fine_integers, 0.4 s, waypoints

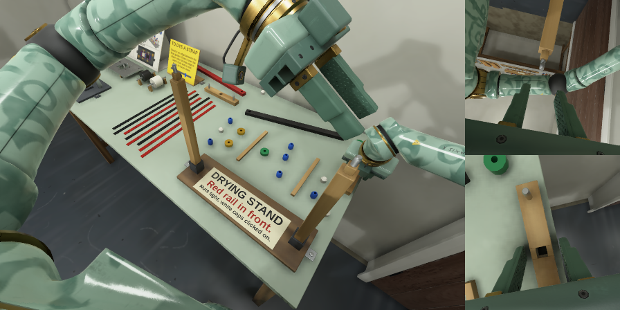R 637 -164 816, 33 -10 -94, -27 -96 1, 46. L 365 -17 1185, -23 -82 -52, 96 -27 1, 34. Base. Head 24 50. Camera 153 32 1328, 58 26 -77, 41 -91 0
63722,-16396,81563,30165,-4105,5283,4582,36529,-1706,118485,18541,13957,-10275,3419,0,0,0,4250,8770

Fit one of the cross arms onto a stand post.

63770,-16385,81257,30168,-4096,5316,4582,36520,-1710,118488,18490,13901,-10338,3419,14,-41,0,4250,8770
